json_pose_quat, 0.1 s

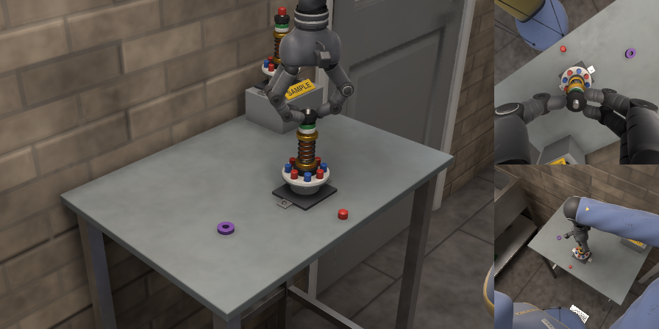R 570 47 171, 0 -1 -100, 63 78 0, 26, tips 0 -27 159, 15 20 160, -15 21 161. Camera -57 929 686, 57 -65 -50, -75 -66 -1
{"arm": {"position": [0.570, 0.047, 0.171], "rotation": [0.002, 0.334, 0.942, -0.003], "gripper": 0.026, "thumb": [0.000, -0.027, 0.159], "index": [0.015, 0.020, 0.160], "middle": [-0.015, 0.021, 0.161]}}

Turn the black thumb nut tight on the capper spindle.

{"arm": {"position": [0.570, 0.047, 0.172], "rotation": [0.002, 0.508, 0.861, -0.003], "gripper": 0.011, "thumb": [0.000, -0.020, 0.155], "index": [0.015, 0.015, 0.157], "middle": [-0.015, 0.013, 0.157]}}
